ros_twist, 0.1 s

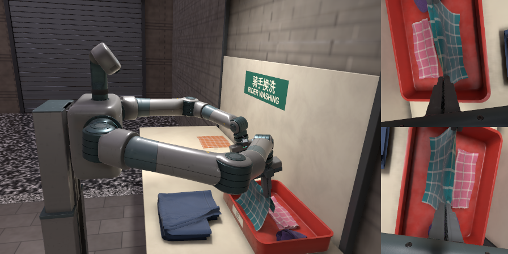R 741 -160 174, 26 12 -96, 97 0 26, 3. L 741 29 175, 26 -12 -96, -96 -1 -26, 3. Base. Camera 181 -1088 775, 21 93 -29, 98 -21 4

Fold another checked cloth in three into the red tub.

right_twist: {linear: {x: 0.048, y: 0.002, z: -0.048}, angular: {x: 0.00, y: 0.00, z: 0.00}}
right_gripper: {position: 0.002}
left_twist: {linear: {x: 0.039, y: -0.005, z: -0.053}, angular: {x: 0.00, y: 0.00, z: 0.00}}
left_gripper: {position: 0.004}
cmd_vel: {linear: {x: 0.000, y: 0.000}, angular: {z: 0.00}}
